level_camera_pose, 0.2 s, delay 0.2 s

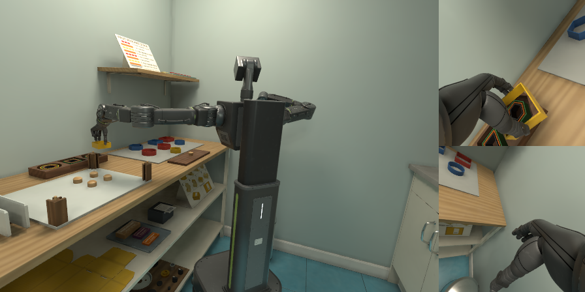R 239 179 1674, 0 100 0, -45 0 89, 81, tips 13 -10 103, 18 89 104, 3 90 105, -11 90 102, -24 88 86. L -621 288 1238, 0 100 1, 80 1 -61, 65, tips 13 -2 105, 20 -80 106, 5 -80 105, -8 -35 47, -18 -35 43. Base. Camera 406, 1 22 98, 100 -6 0
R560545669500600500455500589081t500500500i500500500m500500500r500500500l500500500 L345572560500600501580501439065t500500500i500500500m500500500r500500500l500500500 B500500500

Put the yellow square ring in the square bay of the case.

L324579535500600500592500462051t501485500i499507501m500508500l500501501
